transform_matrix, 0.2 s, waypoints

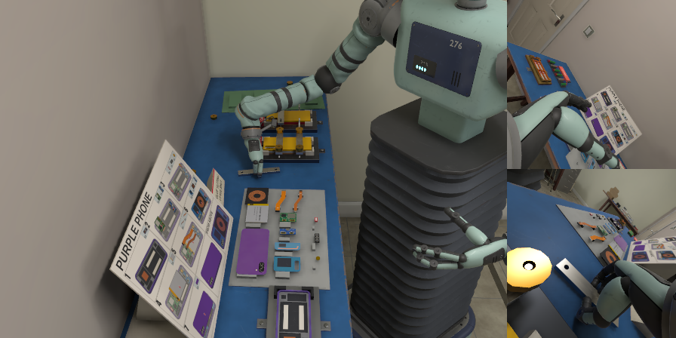R 366 -364 817, 0 0 -100, 49 87 0, 10, tips 14 23 90, 15 53 91, 6 37 60. L 419 291 1108, 17 -98 6, -94 -15 29, 81, tips 13 10 103, 18 -89 104, 3 -89 105. Base. Camera 984 622 1688, -42 -69 -59, -83 55 -5
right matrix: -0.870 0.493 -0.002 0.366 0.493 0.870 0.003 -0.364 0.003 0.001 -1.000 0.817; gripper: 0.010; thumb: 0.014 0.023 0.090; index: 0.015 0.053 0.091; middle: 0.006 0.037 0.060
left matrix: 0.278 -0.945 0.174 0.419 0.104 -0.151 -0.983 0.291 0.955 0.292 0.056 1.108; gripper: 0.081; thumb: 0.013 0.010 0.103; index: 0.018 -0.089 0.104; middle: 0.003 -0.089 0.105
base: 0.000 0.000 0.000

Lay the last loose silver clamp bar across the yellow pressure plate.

right matrix: -0.870 0.492 -0.002 0.365 0.492 0.870 0.003 -0.364 0.003 0.001 -1.000 0.816; gripper: 0.000; thumb: 0.015 0.034 0.086; index: 0.017 0.042 0.087; middle: 0.006 0.037 0.057
left matrix: 0.277 -0.945 0.174 0.419 0.103 -0.151 -0.983 0.291 0.955 0.291 0.056 1.108
